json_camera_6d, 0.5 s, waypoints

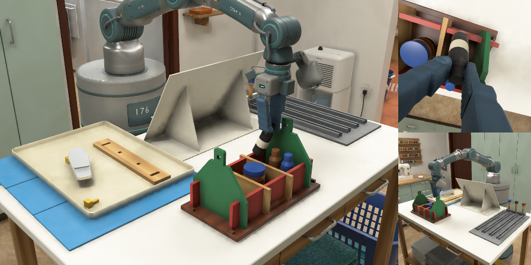R 195 -17 1213, -1 91 41, 72 -28 64, 20. Base. Camera 1513, -1 -91 -41
{"arm": {"position": [0.195, -0.017, 1.213], "rotation": [-0.698, -0.299, 0.651, 0.716, -0.283, 0.638], "gripper": 0.020}, "base": [0.000, 0.000, 0.000]}

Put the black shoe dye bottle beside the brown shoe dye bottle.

{"arm": {"position": [0.196, -0.038, 1.199], "rotation": [-0.698, -0.299, 0.651, 0.716, -0.283, 0.638], "gripper": 0.000}, "base": [0.000, 0.000, 0.000]}
